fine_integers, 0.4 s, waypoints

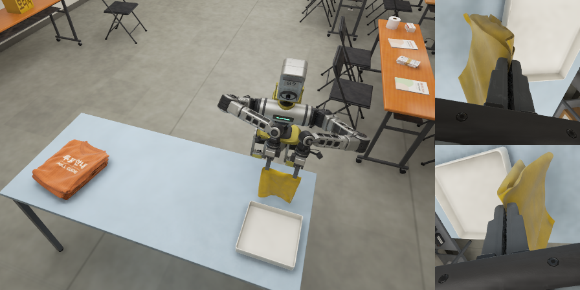R 453 -33 257, 34 -4 -94, -93 10 -34, 2. L 468 109 257, 34 -4 -94, 93 -10 34, 3. Base. Camera 1456 -37 1430, -67 -18 -72, -26 97 1
45342,-3342,25680,-19292,21439,-3772,175,46836,10862,25671,21288,19101,3382,283,0,0,0

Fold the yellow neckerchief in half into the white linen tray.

45319,-3336,25698,-19282,21440,-3782,0,46812,10868,25688,21294,19085,3388,149,466,1,32
